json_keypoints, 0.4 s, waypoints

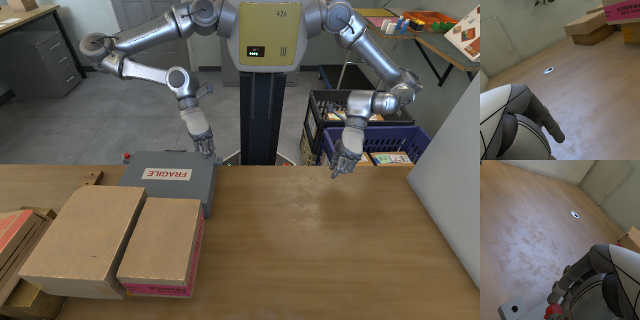R 495 -209 141, 2 0 -100, 88 47 2, 8, tips 17 39 134, 26 64 135, 6 62 135, -11 47 60. L 527 213 94, 13 -23 -96, -98 12 -16, 16, tips 15 -28 134, 16 -73 136, 7 -47 80, -11 -43 72. Base. Camera 1099 -71 682, -72 -3 -69, -3 100 -1
{"right": {"points": [492.3, -209.3, 261.0, 482.5, -215.5, 140.8, 506.9, -202.6, 141.3], "thumb": [16.6, 38.7, 133.6], "index": [26.0, 63.5, 135.2], "middle": [6.5, 61.6, 135.2], "ring": [-11.2, 46.7, 60.1]}, "left": {"points": [511.2, 240.6, 209.6, 509.5, 215.3, 91.0, 544.8, 211.1, 96.8], "thumb": [14.9, -28.0, 133.9], "index": [16.5, -73.2, 135.5], "middle": [6.8, -47.2, 80.2], "ring": [-10.7, -43.2, 71.5]}, "base": [0.0, 0.0, 0.000]}

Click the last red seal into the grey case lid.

{"right": {"points": [480.0, -180.1, 254.8, 471.6, -185.1, 134.8, 488.8, -174.9, 134.8], "thumb": [12.6, 56.8, 126.7], "index": [23.5, 52.7, 131.1], "middle": [6.2, 54.0, 131.9], "ring": [-11.1, 46.1, 60.2]}, "left": {"points": [511.3, 240.8, 209.6, 509.5, 215.2, 91.0, 544.9, 211.0, 96.8], "thumb": [15.2, -28.4, 134.0], "index": [16.1, -72.8, 135.5], "middle": [6.8, -47.2, 80.1], "ring": [-10.7, -43.0, 70.8]}, "base": [0.0, 0.1, 0.000]}
